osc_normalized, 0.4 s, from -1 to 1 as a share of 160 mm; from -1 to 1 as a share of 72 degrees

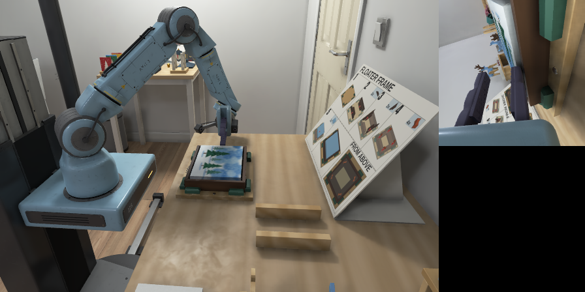R 437 126 858, 0 -96 -26, -1 26 -96, 30. Camera 525 -696 1249, -11 89 -44, 99 11 -3

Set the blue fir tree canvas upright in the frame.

[-0.002, 0.072, 0.057, 0.034, 0.002, 0.000, -0.95]
